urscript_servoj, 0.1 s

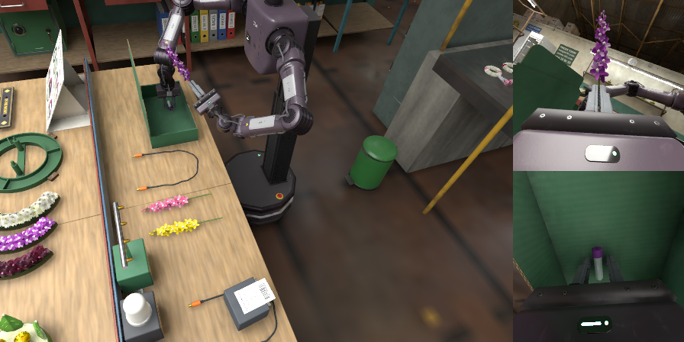R joints 85 21 -117 80 -62 -2 -120, 505 -124 17, 1 -4 -100, 100 0 1, 30. L joints 39 71 -92 116 53 38 -86, 434 123 312, 43 -78 45, -88 -25 41, 2. Torso joints 833. Base. Camera 680 1289 1187, -29 -57 -76, -93 35 9
servoj([1.4872, 0.3736, -2.0433, 1.3936, -1.0902, -0.0290, -2.1003]) # right
rq_move(185) # right
servoj([0.6876, 1.2432, -1.6069, 2.0194, 0.9232, 0.6684, -1.4996]) # left
rq_move(250) # left
set_torso([0.833])
set_base([0.000, 0.000, 0.0000])

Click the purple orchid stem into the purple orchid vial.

servoj([1.4894, 0.3138, -2.0557, 1.3522, -1.1440, -0.0300, -2.0769]) # right
rq_move(255) # left
set_base([0.000, 0.000, 0.0001])
